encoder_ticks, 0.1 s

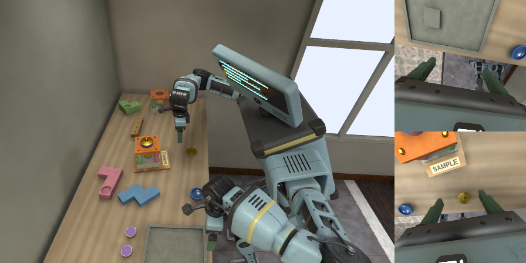R joints 122 36 -79 110 95 -101 70, 467 -141 954, 0 -1 -100, 9 -100 1, 84. L joints 15 110 26 133 110 -84 43, 357 350 970, 0 0 -100, -10 -100 0, 110. Torso joints 357. Base. Camera 470 747 1717, -8 -76 -64, -100 4 7
3441,2456,1147,3303,3132,901,2840,84,2213,3294,2348,3556,3298,1090,2539,110,357,0,0,2048

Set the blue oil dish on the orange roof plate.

3433,2373,1139,3301,3124,914,2919,84,2209,3294,2346,3557,3295,1093,2539,110,359,0,0,2048
